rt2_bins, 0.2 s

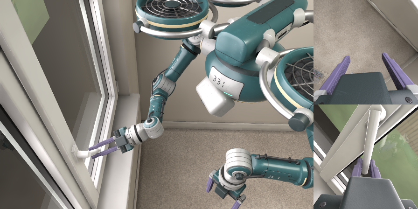R 550 -201 1233, 82 -47 -33, -20 -78 60, 17. L 351 201 1213, 0 0 -100, 0 -100 0, 80. Camera 695 278 1974, -46 -49 -74, -73 68 0

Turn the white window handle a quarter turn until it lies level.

0 122 122 137 108 150 127 255 128 128 128 128 128 128 0
